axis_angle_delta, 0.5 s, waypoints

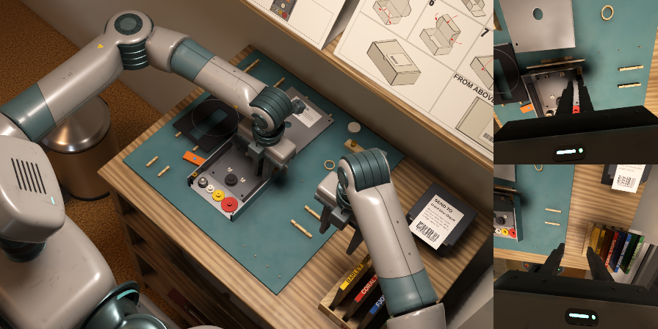R 499 -330 186, 0 0 -100, 1 -100 0, 56. L 568 -79 55, 0 0 -100, 0 -100 0, 12. Base. Camera -27 -509 1331, 40 32 -86, 67 -74 3

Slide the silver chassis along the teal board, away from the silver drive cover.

right position: 0.0 0.0 0.0
left position: -3.8 -0.8 1.4; gripper: 1.2
base: 0.0 0.0 0.0
